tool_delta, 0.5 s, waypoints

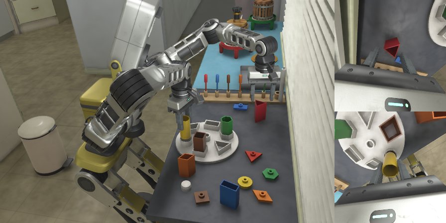R -3 660 915, 0 100 0, -62 0 -79, 38. L 300 661 1045, 0 100 0, -99 0 13, 59. Base. Camera 765, -5 55 83, 100 10 0

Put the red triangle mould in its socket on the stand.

R500499512500500500495 L501501539501501501500 B499500500
